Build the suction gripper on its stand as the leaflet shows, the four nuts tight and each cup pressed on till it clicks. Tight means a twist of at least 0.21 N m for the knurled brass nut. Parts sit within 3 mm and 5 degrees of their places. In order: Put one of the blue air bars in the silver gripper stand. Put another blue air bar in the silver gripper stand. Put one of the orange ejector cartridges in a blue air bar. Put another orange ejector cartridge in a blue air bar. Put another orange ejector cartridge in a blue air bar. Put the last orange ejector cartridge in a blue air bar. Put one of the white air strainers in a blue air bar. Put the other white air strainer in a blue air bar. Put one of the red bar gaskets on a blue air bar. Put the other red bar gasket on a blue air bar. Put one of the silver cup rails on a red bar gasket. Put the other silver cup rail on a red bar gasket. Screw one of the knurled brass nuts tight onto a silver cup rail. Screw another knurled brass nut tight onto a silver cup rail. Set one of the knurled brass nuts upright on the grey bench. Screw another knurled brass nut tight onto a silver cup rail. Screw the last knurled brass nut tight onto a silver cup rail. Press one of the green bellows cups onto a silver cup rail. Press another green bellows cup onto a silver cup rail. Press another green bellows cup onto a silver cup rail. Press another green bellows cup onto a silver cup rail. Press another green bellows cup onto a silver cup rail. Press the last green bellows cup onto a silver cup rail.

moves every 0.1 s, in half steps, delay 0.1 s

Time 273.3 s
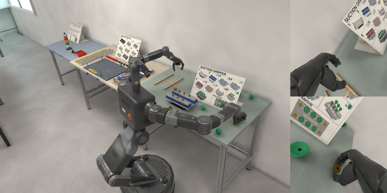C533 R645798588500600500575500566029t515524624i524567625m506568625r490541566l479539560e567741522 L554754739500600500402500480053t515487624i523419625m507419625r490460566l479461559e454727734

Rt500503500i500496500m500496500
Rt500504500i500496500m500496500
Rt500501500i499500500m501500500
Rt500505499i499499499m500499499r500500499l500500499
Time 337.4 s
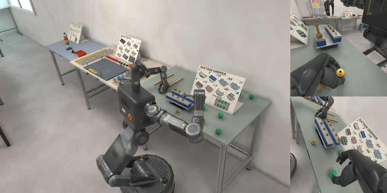C533 R571764596500600500523500597046t515516625i524577626m506577626r490540566l479539559e549734499 L509799716452581466442500582016t516475625i515433626m506456574r490460566l479461559e447754735

Lt499498500i500502500
Lt500495499i501507498
Lt500490497i501512496m500500497r500500497l500500498
Lt501486496i502515495
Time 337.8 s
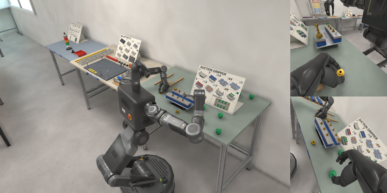C533 R571764596500600500523500597046t515516625i524577626m506577626r490540566l479539559e549734499 L509799716452581466442500582013t516474625i516435626m506456574r490460566l479461559e447754735

Lt500486496m500500497r500500497l501500497
Lt500485496i502514496m500500497r500500497
Lm500500497r500500497l501499498
Lm500500497r500500497l500500498
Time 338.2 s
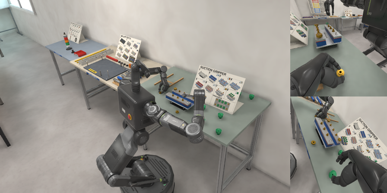C533 R571764596500600500523500597046t515516625i524577626m506577626r490540566l479539559e549734499 L509799716452581466442500582012t516473624i515437626m506456570r490460562l479461556e447754735

hold
Lm500500497r500500497l500500498
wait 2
L498496500m500500497r499499498l500499498
L498492500502502500500
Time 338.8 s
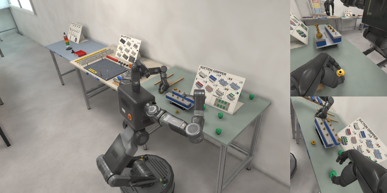C533 R571764596500600500523500597046t515516625i524577626m506577626r490540566l479539559e549734499 L509799716452581466442500582012t516473624i515437626m506456566r491460558l479460553e447754735

L496478499505504495500t500488497i502512496
L493466498508506490500t500492499i501508498m500499499r500498499l500499499
L493470498512510481500t500493499i501507498r500498500l500499500
L493482496514516474500m500500501r500498501l500500501
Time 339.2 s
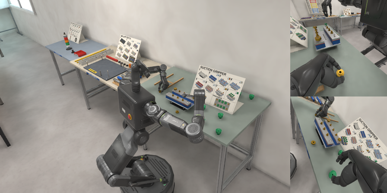C533 R571764596500600500523500597046t515516625i524577626m506577626r490540566l479539559e549734499 L509795717455584471445499583013t515474625i515437626m506455563r490459556l478459551e445752736

L493490496516518472500t501492498m500501502r500500502
L493492496517518469500l501501502
L493492496515516470500
L491494496515516468500e462486503
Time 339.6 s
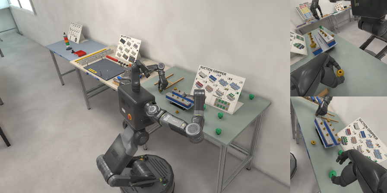C533 R571764596500600500523500597046t515516625i524577626m506577626r490540566l479539559e549734499 L508794716471595486456500590013t515474625i515436626m506456565r490458558l478459553e440751736

L491494496513518468500
L491494496513518468500i501508498m500500501
L493494496511516469500
L491496498509516467500
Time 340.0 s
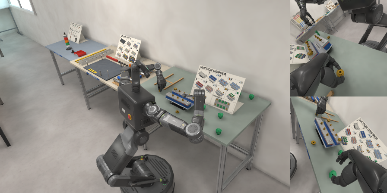C533 R571764596500600500523500597046t515516625i524577626m506577626r490540566l479539559e549734499 L507793716493600498467499595013t515474625i515436626m506456565r490458559l479460553e431748737

L489498498509518467500
L491496498509518467500
L491498498508516465500
L491496498506516466500
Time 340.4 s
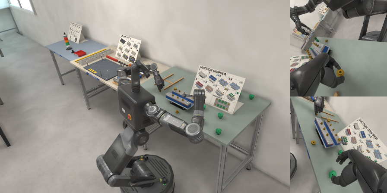C533 R571764596500600500523500597046t515516625i524577626m506577626r490540566l479539559e549734499 L507793716517599504479500598013t515474625i515436626m506456565r490458559l479460553e422748736

L489498498504518466500
L492498500504518466500
L492500500502518467500
L492500500502518467500
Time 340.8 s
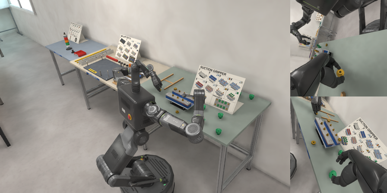C533 R571764596500600500523500597046t515516625i524577626m506577626r490540566l479539559e549734499 L506792716541591504491500600013t515474625i515436626m506456565r490458559l479460553e413747733

L492500500500516465500
L492500500500516465500
L492500500498518466500
L492502502498518466500
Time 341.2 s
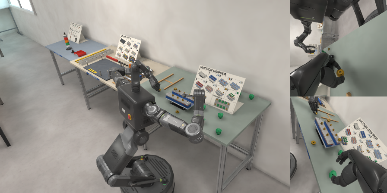C533 R571764596500600500523500597046t515516625i524577626m506577626r490540566l479539559e549734499 L505792715562578498503500600013t516474625i515436626m506456565r490458559l479460553e405745731

L492502502498518466500
L492504502496518468500
L489512498496512476500
L487522497499506486500
